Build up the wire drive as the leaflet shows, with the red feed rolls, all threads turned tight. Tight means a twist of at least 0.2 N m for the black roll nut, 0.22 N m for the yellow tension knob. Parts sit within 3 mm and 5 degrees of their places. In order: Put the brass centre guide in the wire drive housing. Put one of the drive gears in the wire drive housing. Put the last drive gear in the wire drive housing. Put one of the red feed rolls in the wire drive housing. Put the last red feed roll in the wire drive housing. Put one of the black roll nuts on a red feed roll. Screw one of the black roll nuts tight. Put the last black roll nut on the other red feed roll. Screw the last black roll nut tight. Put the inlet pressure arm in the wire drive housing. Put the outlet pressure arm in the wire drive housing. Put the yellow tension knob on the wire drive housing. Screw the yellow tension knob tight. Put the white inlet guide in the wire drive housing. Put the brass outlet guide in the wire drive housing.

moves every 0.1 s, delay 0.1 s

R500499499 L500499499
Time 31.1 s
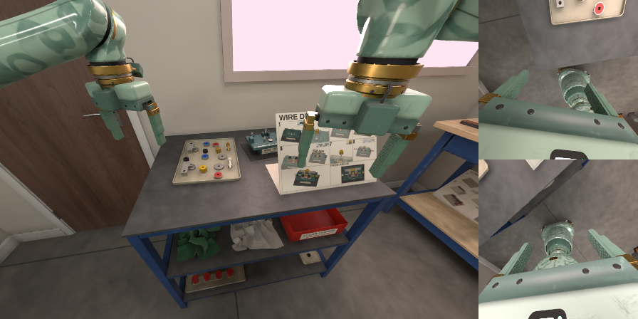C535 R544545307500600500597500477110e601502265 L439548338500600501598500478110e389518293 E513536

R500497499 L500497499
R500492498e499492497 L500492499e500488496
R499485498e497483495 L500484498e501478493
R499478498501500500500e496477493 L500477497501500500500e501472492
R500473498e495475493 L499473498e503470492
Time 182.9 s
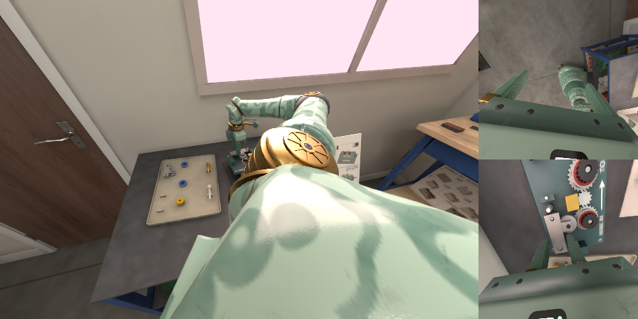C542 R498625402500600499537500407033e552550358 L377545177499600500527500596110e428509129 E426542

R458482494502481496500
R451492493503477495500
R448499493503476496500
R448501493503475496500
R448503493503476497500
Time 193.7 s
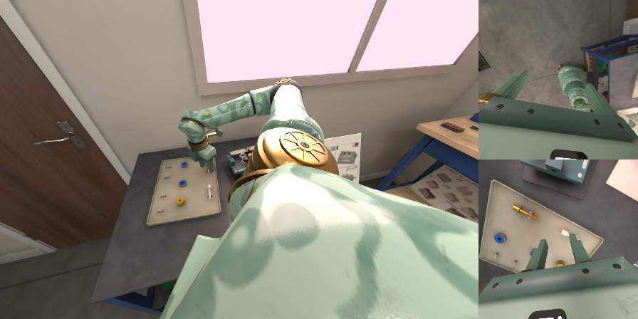C542 R466620366506600507579500438043e533544365 L377545177499600500527500596110e428509129 E426542

R458507465496489503500
R458510465496490503500
R460515467496490503500
R465520471497491502500
R477522481498494502500
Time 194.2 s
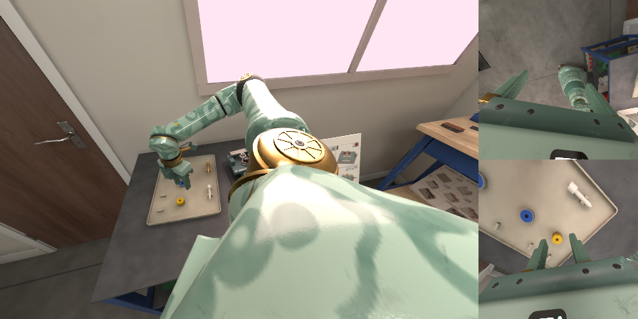C542 R444626349502600502589499454043e509541367 L377545177499600500527500596110e428509129 E426542

R489521490
R497514497499499501500
hold
hold
hold
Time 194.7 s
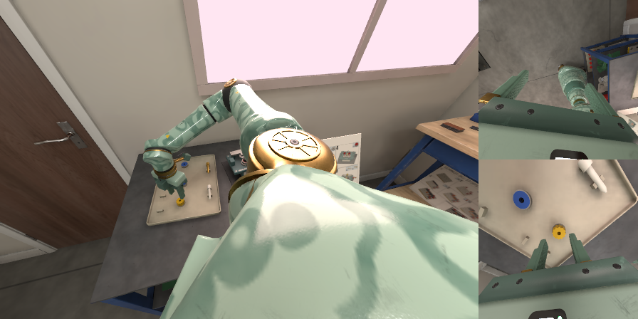C542 R440633345501600500591500458043e500544365 L377545177499600500527500596110e428509129 E426542

R501508500
R502516499
R502522499
R501523500
R500520500
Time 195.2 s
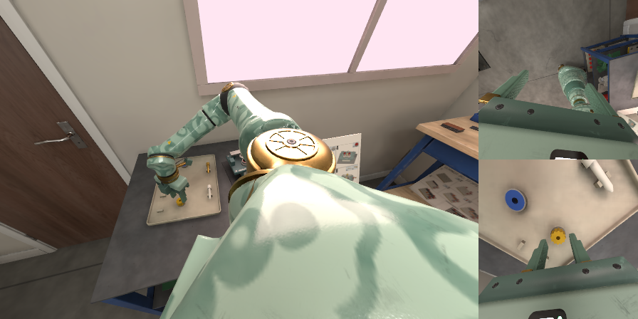C542 R440641345501600500591500458043e498546365 L377545177499600500527500596110e428509129 E426542

R500514500500500501500
R500506499
R501502500
hold
hold
R500499500500500500460
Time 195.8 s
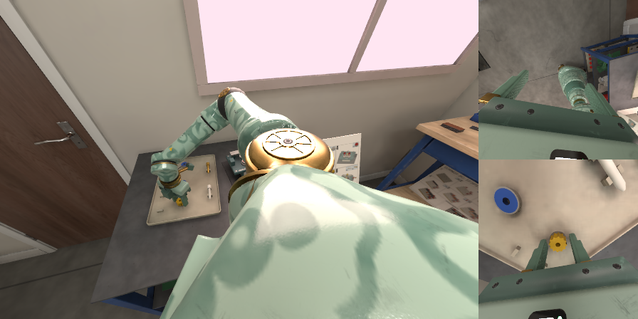C542 R440646345500600500591500458043e496549364 L377545177499600500527500596110e428509129 E426542

R500499500500500500460
R500499500500500500460
hold
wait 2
R501488500
R501475500
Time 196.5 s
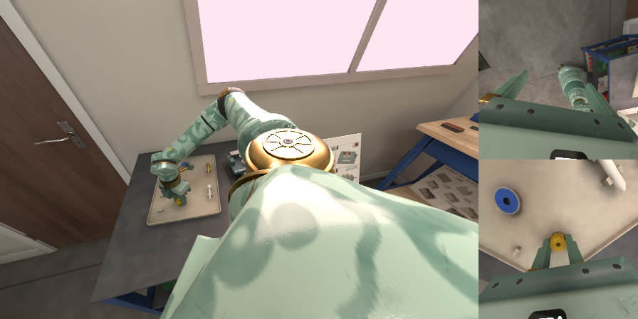C542 R440646345500600500591500458029e496549364 L377545177499600500527500596110e428509129 E426542

R503461502
R506453505500499500500
R516455514500497500500
R527462523500495499500
R535472531500493499500
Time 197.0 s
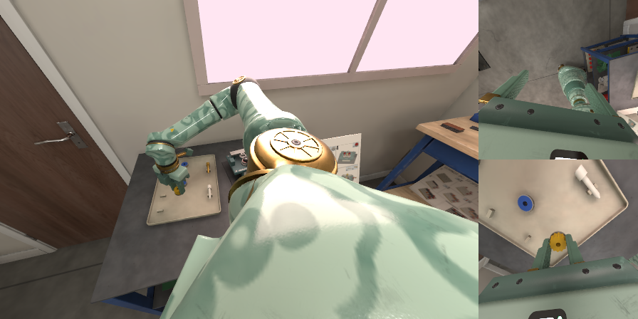C542 R443626348499600500592501460029e507542367 L377545177499600500527500596110e428509129 E426542

R539481534500492499500
R541488536500492499500
R542492537501492499500
R542495538501491499500
R543496539501491499500e540511487
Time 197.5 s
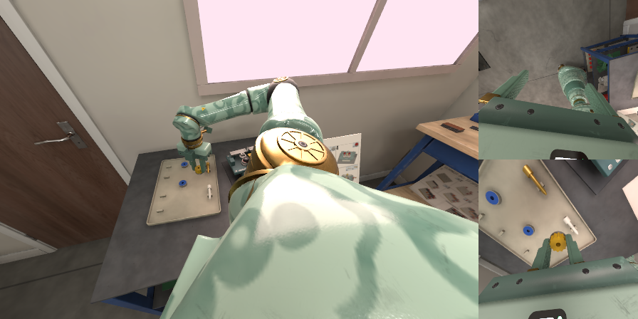C542 R463617365499600500596501473029e533544365 L377545177499600500527500596110e428509129 E426542

R543497538500492499500e537512486
R543497537500492499500
R543497538500491499500
R543497538501491499500
R542497537501492499500
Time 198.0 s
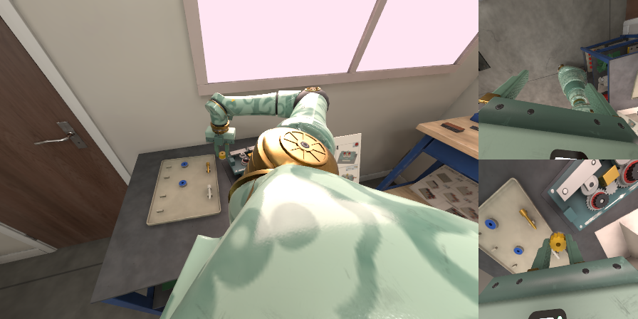C542 R485615385499600499599500488029e551548359 L377545177499600500527500596110e428509129 E426542

R543499538501492499500e515500491
R542501538500492500500e510501494
R540504535500492500500e506500496
R530508526501494499500e502499499
R519512516501496499500e500502499
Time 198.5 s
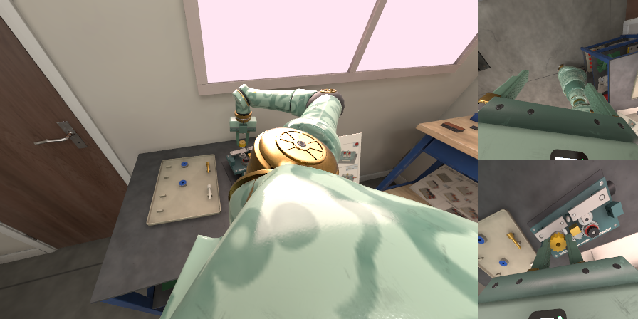C542 R507615404499600499600501503029e558548355 L377545177499600500527500596110e428508129 E426542

R509509508
hold
hold
hold
R500503500
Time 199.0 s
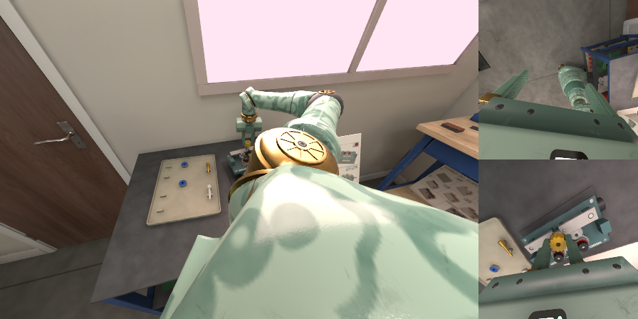C542 R511618408500600500600500507029e558548355 L377545177499600500527500596110e428509129 E426542

R499507501
R499508500
R500508500
R500507500
R500506500
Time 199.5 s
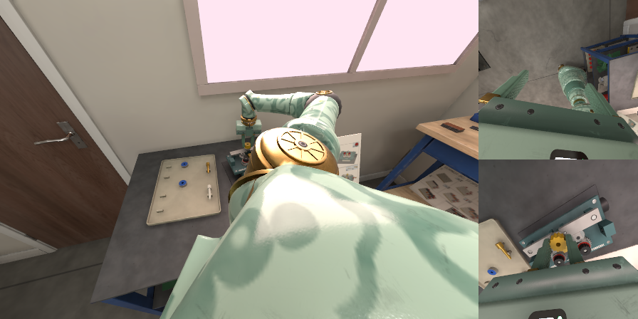C542 R511622408500600500600500507029e557549355 L377545177499600500527500596110e428509129 E426542

hold
hold
hold
R500501500500521500500
R500501500500542501500e501506499
R500501501500552501500
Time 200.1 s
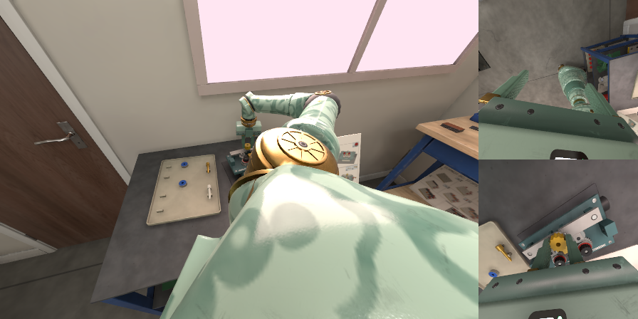C542 R511623408500600500600500496029e557549356 L377545177499600500527500596110e428509129 E426542

R500501501500552500500e501509498
R500501501500552500500
R500501501501553501500e502510497
R500501502501553501500
R501501502500553501500e500510498
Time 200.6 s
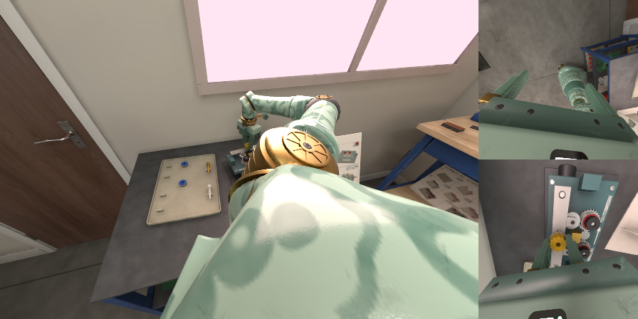C542 R512623408500600500556500417029e557552355 L377545177499600500527500596110e428508129 E426542

R501501502500552501500
R501500502501553500500e501511497
R501500502501552500500
R502500502501552501500e500511498
R502500502501552500500e500513496
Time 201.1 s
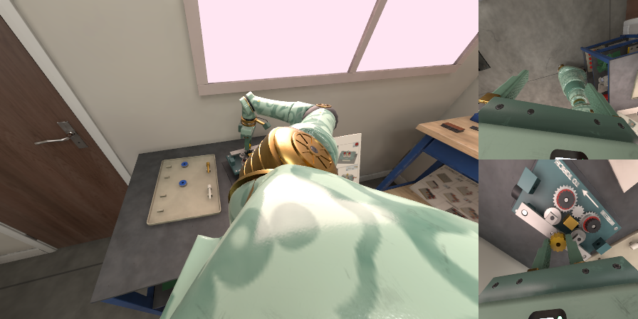C542 R512623408500600499464500407029e558557354 L377545177499600500527500596110e428508129 E426542

R502500502501553500500
R502500502501553500500
R503500502500553500500
R503500502500553501500e501501499
R503500501501552500500
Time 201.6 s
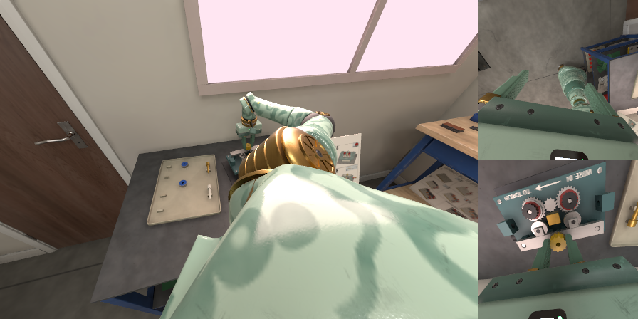C542 R512623408500600499403500475029e557562353 L377545177499600500527500596110e428509129 E426542

R503500501501552500500e501497501
R503500501500549500500
R503500501500532500500
hold
hold
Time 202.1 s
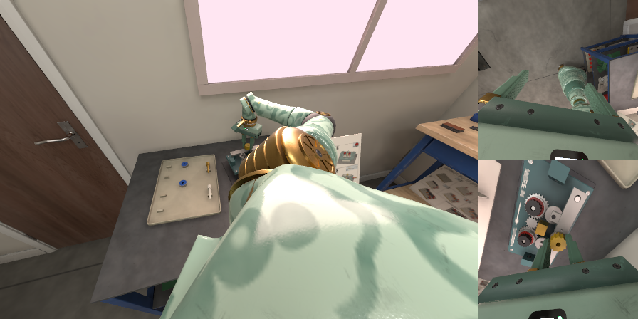C542 R512623408500600500416500554029e558562353 L377545177499600500527500596110e428509129 E426542

hold
R503500501500500500511
hold
hold
hold
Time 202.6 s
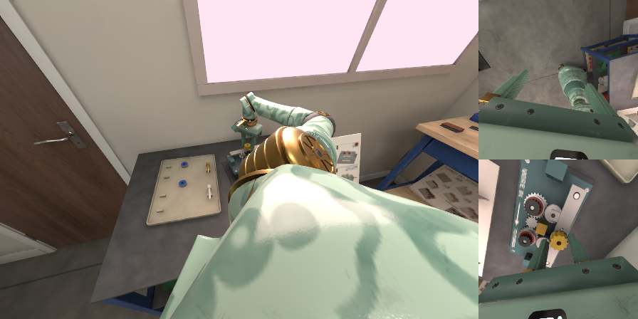C542 R512624408500600499417500556040e557562352 L377545177499600500527500596110e428509129 E426542

R499499499501489499500
R499499500501467499500e500494502
R498499500500451500500
R499500500500447500500e500490503
R500500500500447500500
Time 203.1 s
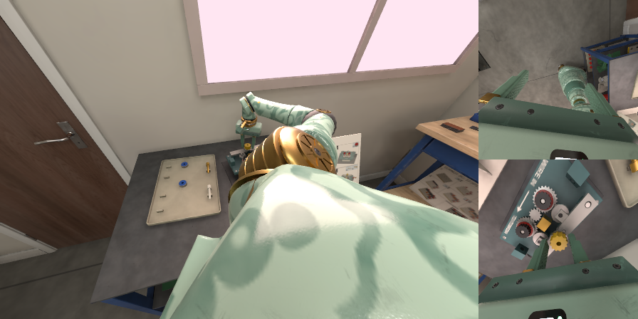C542 R511623408500600500402500518040e557559353 L377545177499600500527500596110e428509129 E426542

R500500500500446500500e500492502
R500500500500446500500
R500500500500446500500e499491503
R500499500500446499500
R500499500500446500500e499493502
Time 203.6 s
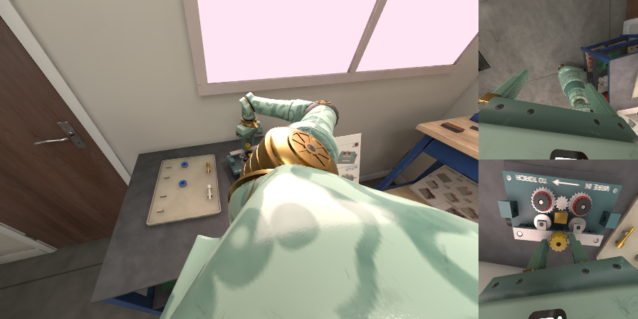C542 R511624408500600500431500428040e557554354 L377545177499600500527500596110e428509129 E426542

R500500500500446500500
R500500500500446500500e500496500
R500500500500446500500
R500500500500446500500
R500500500500446500500e500493501
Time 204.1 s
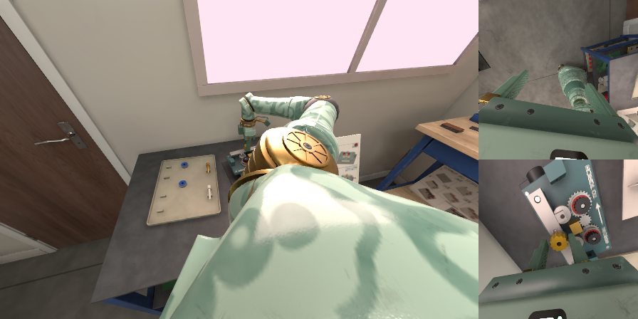C542 R511624408500600500523500403040e556551355 L377546177499600500527500596110e427509129 E426542

R500499499500446500500
R500499499500446500500e500496500
R500499499500446500500
R500500499500454500500
R501500499500471500500
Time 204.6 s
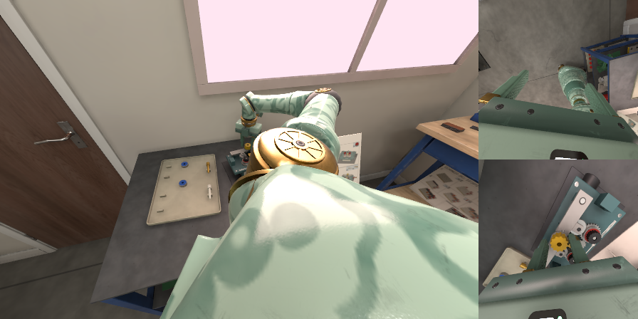C542 R511623408500600500594500465040e556547356 L377545177499600500527500596110e428508129 E426542

R500500500500485500500e500500501
hold
R500500500500499500460
hold
hold
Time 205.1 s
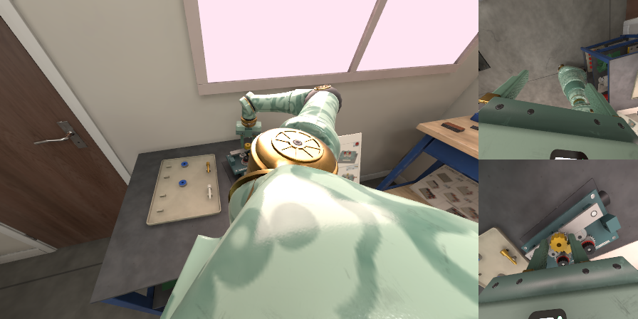C542 R511623408500600500600500494038e556546356 L377544177499600500527500596110e428508129 E426542

hold
R499499500500512500500
R499499500500533500500e501505499 Le499500500
R499499500500549500500
R499499501500555500500e501506498
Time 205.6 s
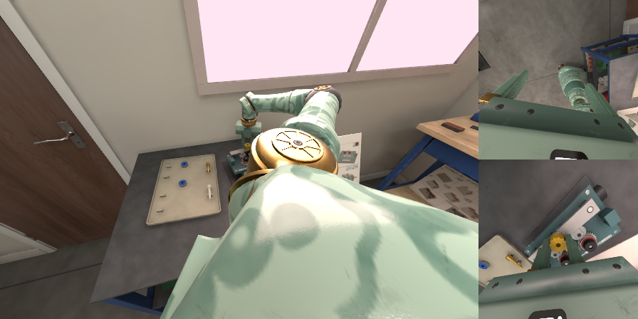C542 R511623408500600500596500473029e556547356 L377545177499600500527500596110e428509129 E426542

R499499501500555500500
R499499501500556500500e501507498
R499499501500556501500
R499499501500556501500e501508498
R499499501500555500500
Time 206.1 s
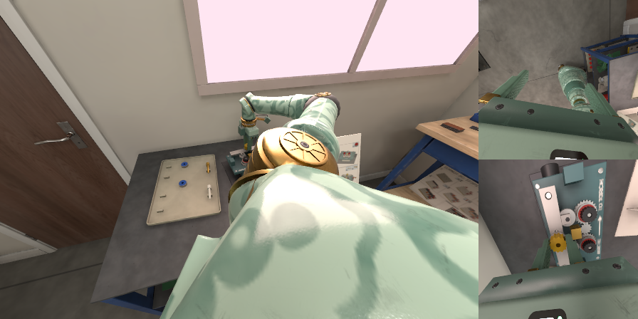C542 R511624408500600500530500405029e557550355 L377545177499600500527500596110e427509129 E426542

R499499502501556500500e501507498
R500499502501556501500
R500499502501556501500e501510498
R500498502501556500500
R500498501501556501500e500512498
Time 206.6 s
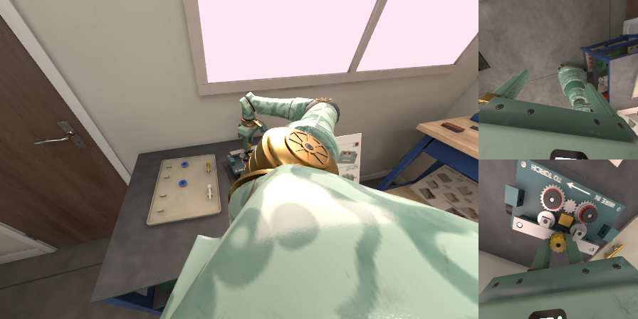C542 R512624408500600500436500423029e557554355 L377545177499600500527500596110e428509129 E426542

R500498501501555501500
R500498501500555500500e500510497
R500498501500555500500
R500498501501556501500e500511497
R500498501501556501500
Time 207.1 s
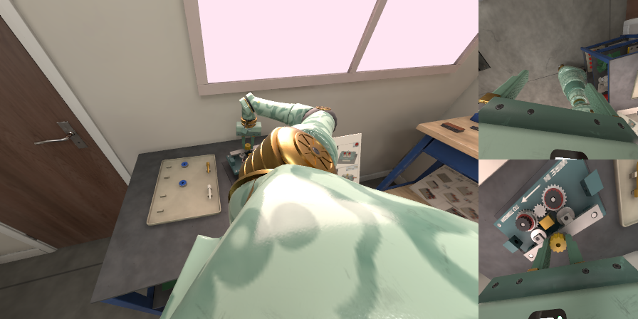C542 R511624408500600499401500512029e557559353 L377545177499600500527500596110e428509129 E426542

R500498500500556500500
R500498500500555500500e499502500
R499498500500555501500
R499498500500555501500e500499500
R499498499500555501500
